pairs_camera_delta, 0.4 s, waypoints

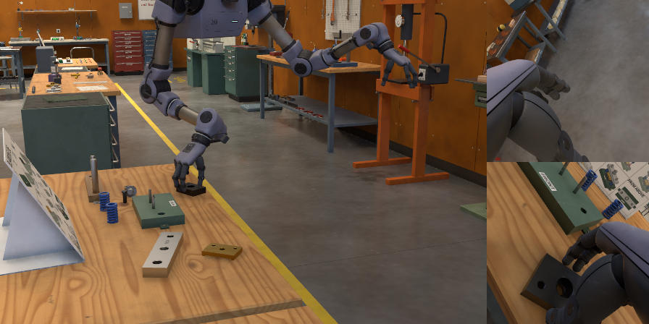R -170 75 1931, 1 97 25, -70 19 -69, 60, tips 15 11 124, 24 85 125, 5 86 125, -11 40 65, -27 38 58. L 598 -302 2287, 1 97 25, -80 -14 58, 96, tips 15 12 123, 26 -105 124, 5 -106 125, -16 -106 122, -40 -102 103. Base. Camera 571, -1 -97 -25

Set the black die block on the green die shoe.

R: position x=+0 y=+8 z=+2 rotation rx=+0.0 ry=-0.6 rz=-0.1 grip=+4 thumb thumb_x=+0 thumb_y=-2 thumb_z=+0 index index_x=+0 index_y=+0 index_z=+0 middle middle_x=+0 middle_y=+0 middle_z=+0 ring ring_x=+0 ring_y=+0 ring_z=+1 little little_x=+0 little_y=+0 little_z=+1 | L: position x=+0 y=+0 z=+0 | base forward=+0 left=+0 turn_left=-0.1
